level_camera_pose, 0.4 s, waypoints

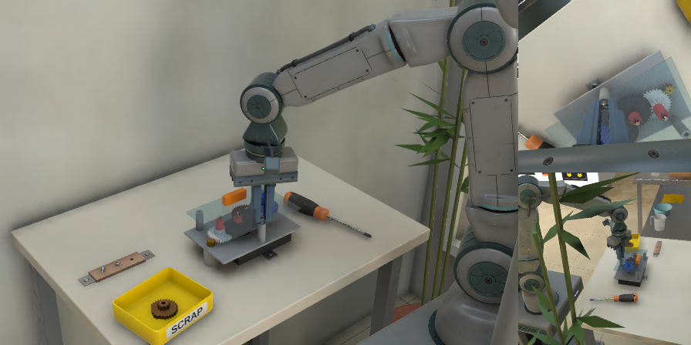R 22 670 1040, 0 100 0, -98 0 -22, 8. Camera 1617, 1 49 87, 100 -2 0
R505667510500600500402500478008

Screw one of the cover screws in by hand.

R505667510501600499423501564000
